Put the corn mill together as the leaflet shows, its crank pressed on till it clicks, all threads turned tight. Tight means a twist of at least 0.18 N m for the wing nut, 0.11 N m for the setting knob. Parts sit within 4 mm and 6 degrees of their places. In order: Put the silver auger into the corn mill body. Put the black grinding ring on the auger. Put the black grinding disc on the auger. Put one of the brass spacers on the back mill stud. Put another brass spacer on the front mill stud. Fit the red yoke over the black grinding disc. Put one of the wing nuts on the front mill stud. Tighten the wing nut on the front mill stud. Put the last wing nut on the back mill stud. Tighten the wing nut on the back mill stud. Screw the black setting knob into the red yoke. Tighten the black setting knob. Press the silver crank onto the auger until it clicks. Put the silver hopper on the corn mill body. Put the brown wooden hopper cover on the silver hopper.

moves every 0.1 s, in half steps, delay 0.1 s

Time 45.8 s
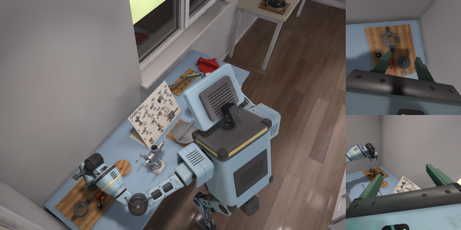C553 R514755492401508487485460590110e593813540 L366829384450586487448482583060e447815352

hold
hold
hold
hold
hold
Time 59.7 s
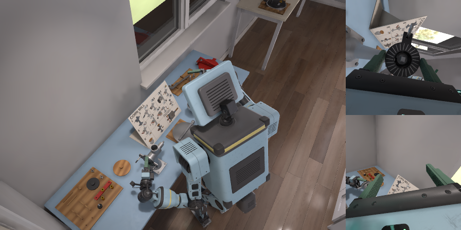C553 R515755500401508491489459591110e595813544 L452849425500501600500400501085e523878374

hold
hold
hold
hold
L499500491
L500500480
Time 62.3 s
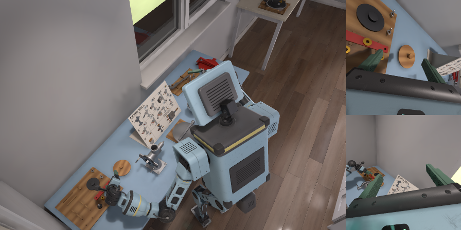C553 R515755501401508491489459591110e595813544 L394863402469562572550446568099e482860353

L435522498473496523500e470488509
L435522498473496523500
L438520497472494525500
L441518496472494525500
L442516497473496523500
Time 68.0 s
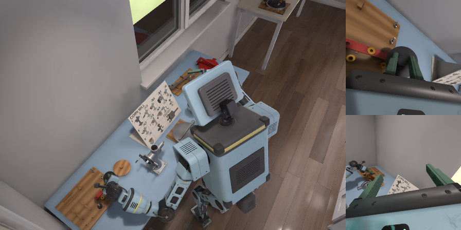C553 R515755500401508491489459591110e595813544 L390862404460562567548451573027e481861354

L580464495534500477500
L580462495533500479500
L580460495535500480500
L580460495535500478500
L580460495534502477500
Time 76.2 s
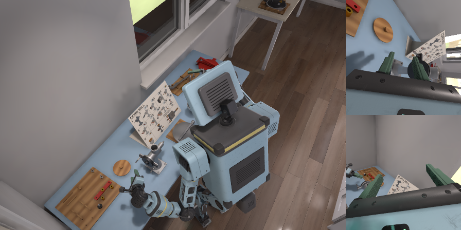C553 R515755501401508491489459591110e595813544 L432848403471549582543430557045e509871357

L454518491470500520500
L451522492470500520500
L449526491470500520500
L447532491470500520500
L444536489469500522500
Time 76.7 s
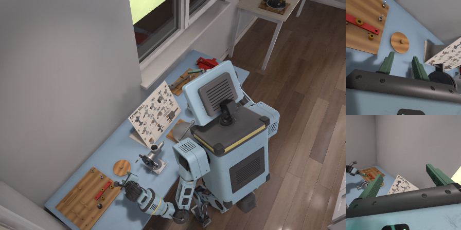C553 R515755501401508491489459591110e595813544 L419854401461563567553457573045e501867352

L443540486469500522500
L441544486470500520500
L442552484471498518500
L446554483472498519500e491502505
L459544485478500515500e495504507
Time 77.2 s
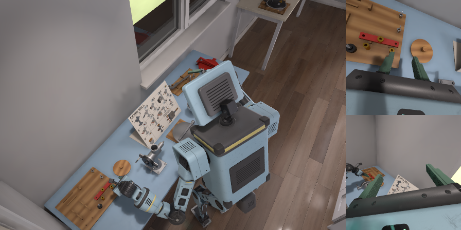C553 R515755501401508491489459591110e595813544 L403866397448571547558489581045e496864350

L472530488485500509500
L485514494
hold
L500500500
hold
L499502502500500500490
L497508503
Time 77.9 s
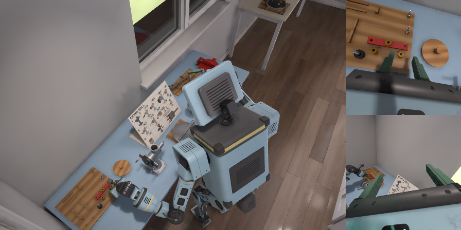C553 R515755501401508491489459591110e595813544 L398872395444572541558499581045e495865351

L494516504
L489530506
L483540508
L483542510502498501500
L483538510
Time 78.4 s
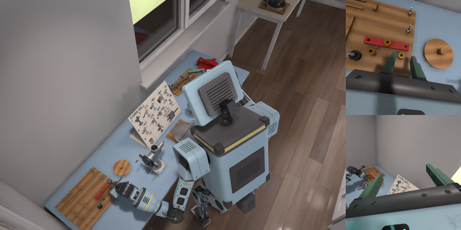C553 R515755501401508491489459591110e595813544 L395878396444572541558499581035e495866353

L485530509
L488522508
L491512507
L494506504
L497502501
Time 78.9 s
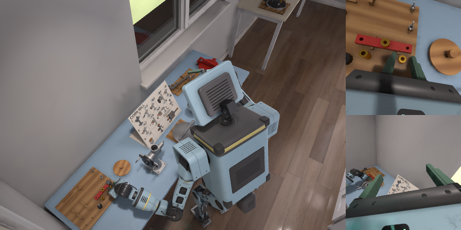C553 R515755501401508491489459591110e595813544 L391885399443572541558499582035e494867356

hold
hold
L500500500500500500464
hold
hold
hold
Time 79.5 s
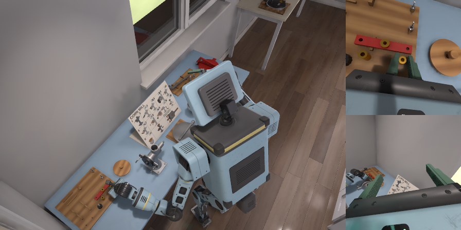C553 R515755501401508491489459591110e595813544 L391885399443571541558499582017e494867356

hold
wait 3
L500492500
L500482500
L503466499503500499500
L509452499504500495500e491494496
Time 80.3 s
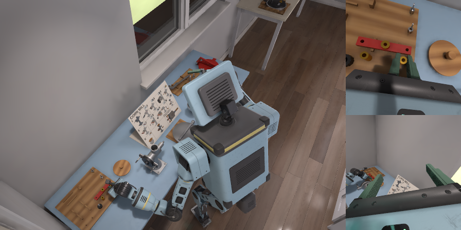C553 R515755501401508491489459591110e595813544 L391883399443572541558499582016e493867356

L520450498511498489500
L529456497518496484500
L538468497522496479500
L541474500525496476500
L543476501528494475500
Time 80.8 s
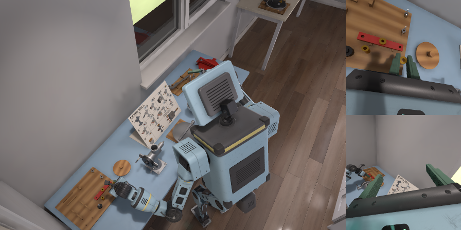C553 R515755501401508491489459591110e595813544 L398871398452572550554480582016e492866354

L542476503528494475500
L539476506528496475500
L536474507529496473500
L534474508529494473500
L533474510528494475500e504510515
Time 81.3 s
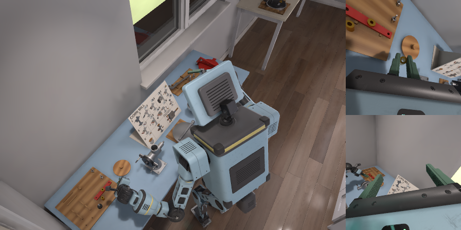C553 R515755501401508491489459591110e595813544 L408865399464567565543450575016e495867355

L532472512528496475500e504512517
L531472513528496475500
L529472514528494475500
L529470514528494475500
L529470514528496475500
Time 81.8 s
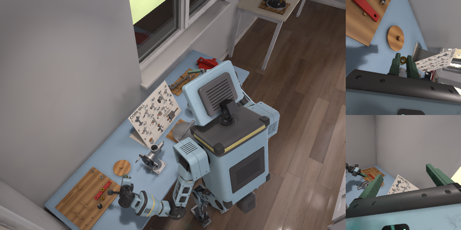C553 R515755501401508491489459591110e595813544 L418857403476554581523422559016e496869358

L526470515529496473500
L525468517529494473500
L525468517528494475500
L525466517528496475500e509514525
L524466519528496475500
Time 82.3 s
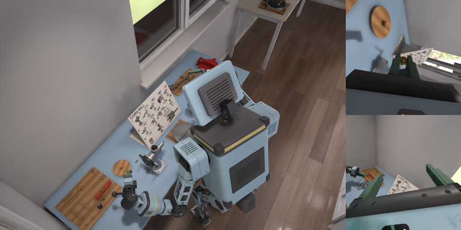C553 R515755501401508491489459591110e595813544 L425849407483536592499407536016e498872362

L523468518525496476500
L522470516525496478500
L517476512520496483500
L512484507514498488500
L505492504
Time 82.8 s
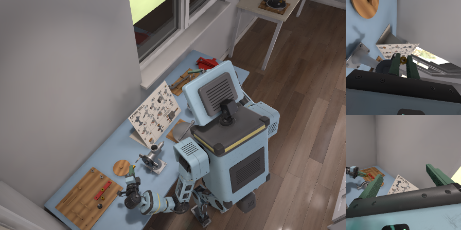C553 R515755501401508491489459591110e595813543 L430842411485520597481403517016e501875368

hold
hold
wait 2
L498508506500498500500
L495518511
L491530520
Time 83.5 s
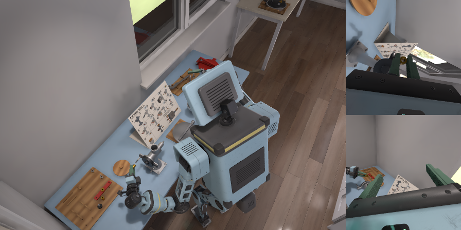C553 R515755500401508491489459591110e595813544 L430841411485518597479403514016e502875368

L491538527e508512527
L495534526
L499522523
L503510519
L507502514
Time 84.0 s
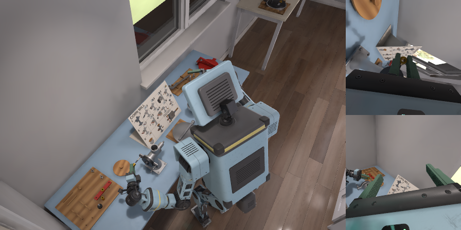C553 R515755501401508491489459591110e595813544 L429849418484518597478403514016e504878374

L507500509
L506500507
hold
hold
hold
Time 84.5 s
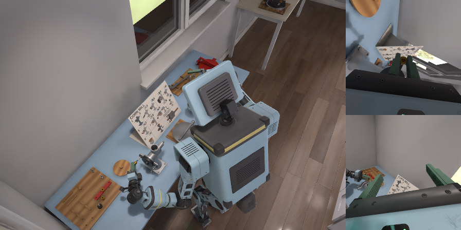C553 R515755501401508491489459591110e595813544 L430850420484518597478403514016e506878375

L504500506
L509500515
L516498524
L522498531
L523498534
L522498531e518506523
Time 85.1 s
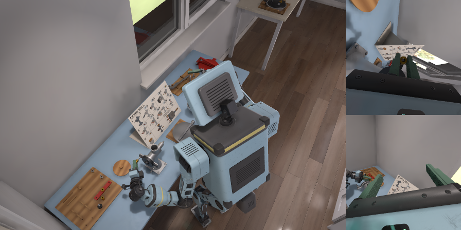C553 R515755500401508491489459591110e595813544 L433850424484518597478403514016e508879377

L513498521
L509498510
hold
L502498501
hold
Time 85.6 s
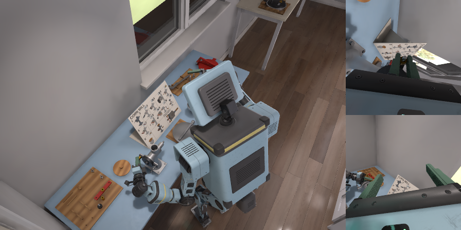C553 R515755501401508491489459591110e595813543 L436850429484518597478403514016e511880380

hold
L502498501502500501520
hold
L500500500500500500500
hold
L500502500
hold
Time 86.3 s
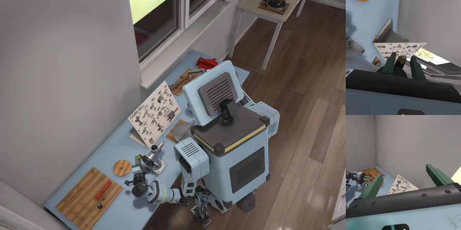C553 R515755501401508491489459591110e595813543 L437849429484518597479403514036e511880380

hold
L501498492
L502496479
L507492459
L508490440
L506484431495498502500
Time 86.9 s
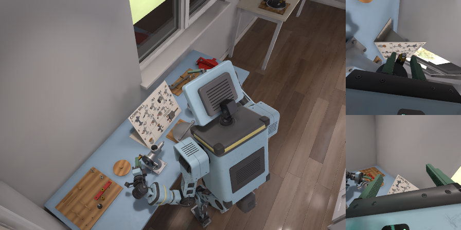C553 R515755501401508491489459591110e595813543 L437849426484518597478403514036e512879378

L499480430488498503500e486486452
L488476442481498505500
L476476455473496506500
L469478465468494508500
L468480469466494509500
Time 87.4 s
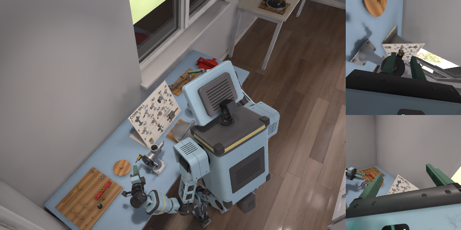C553 R515755501401508491489459591110e595813544 L436843409481530593481405527036e506874364

L467484471464494508500
L466488472464494508500e462454440
L464492472465494511500e471446435
L463496473465494511500e473448445
L465500476466494509500
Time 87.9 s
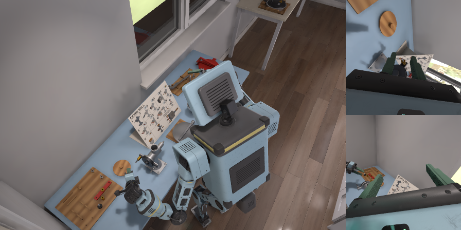C553 R515755501401508491489459591110e595813544 L426839401472557578487418555036e496863348

L464506478466494509500
L461512479465494511500
L461514479467494512500
L459520478467494512500
L458524480465494511500
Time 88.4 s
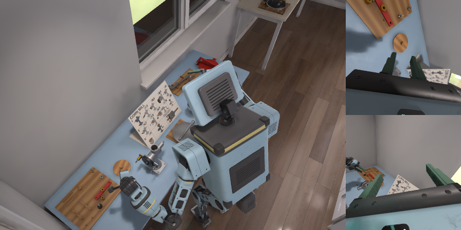C553 R515755501401508491489459591110e595813544 L417840396463574557490436576036e488852340

L458530480464494513500
L456536481466496514500
L455544478467496512500
L453548478467496512500
L450556474464496513500
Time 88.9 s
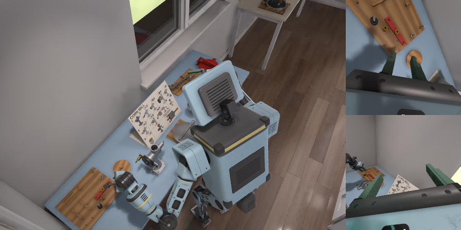C553 R515755501401508491489459591110e595813544 L404850390452583527492465593036e484846337

L447562471464498513500
L448564469468498513500
L452562469471498512500
L463550473477500508500
L475534483487500505500
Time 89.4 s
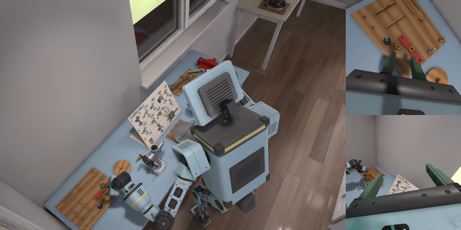C553 R515755501401508491489459591110e595813544 L390866383442581500491494599036e481842336

L489516491494500504500
L497506497
hold
hold
L496506500
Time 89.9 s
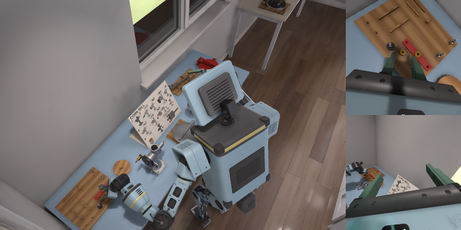C553 R515755501401508491489459591110e595813544 L387870380440580495492500600036e480842336

L491516501
L485530500
L481542498502500501500
L478546499
L478542499
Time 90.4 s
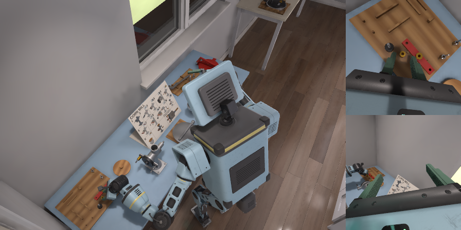C553 R515755501401508491489459591110e595813543 L385875380440580495492500600036e479843338

L480532500
L485526500
L490516498
L494508499
hold
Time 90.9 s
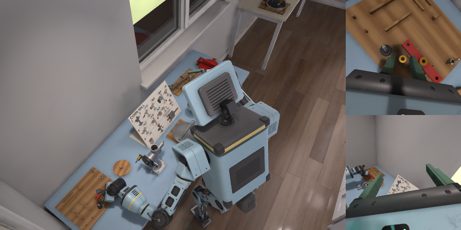C553 R515755501401508491489459591110e595813544 L379885380439579496492499600036e477845340

L500502500
hold
hold
L500500500501500498464
hold
hold
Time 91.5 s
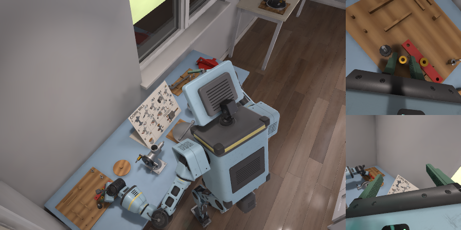C553 R515755501401508491489459591110e595813544 L379885380440580496492499600024e477845340

hold
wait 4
L500492500
L500482500
L504464500502502501500
L513452499505502498500
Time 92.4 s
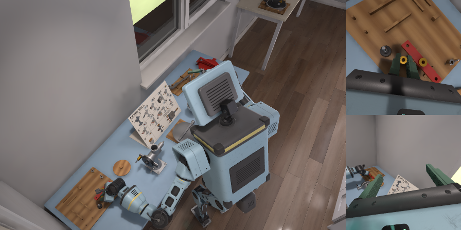C553 R515755501401508491489459591110e595813544 L379884380440580496492499600016e477844340

L532452503514502493500
L550460504522504490500
L567470507528504486500
L575476508531504483500
L576480511532506481500
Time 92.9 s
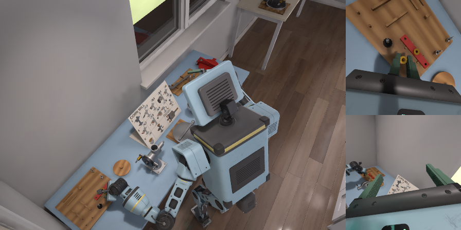C553 R515755501401508491489459591110e595813544 L389872381446583510494484599016e484844336

L573480512534506482500
L572480514534504482500
L572482515535504480500
L569480517535504480500
L567480516534504482500
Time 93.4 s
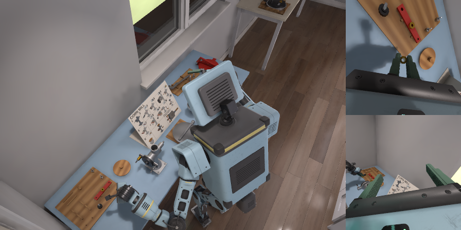C553 R515755501401508491489459591110e595813543 L409867384461584538494456590016e497849334

L567480516534504482500
L565478515535504480500
L563476516533504479500
L561478515533502479500
L559476514533502479500
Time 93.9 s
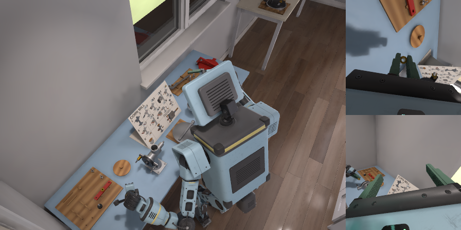C553 R515755501401508491489459591110e595813543 L427861388477573564487433573016e508853335

L559476514533504479500
L557474514533504479500
L556474511533502479500
L554474510533502479500
L554474510533504479500
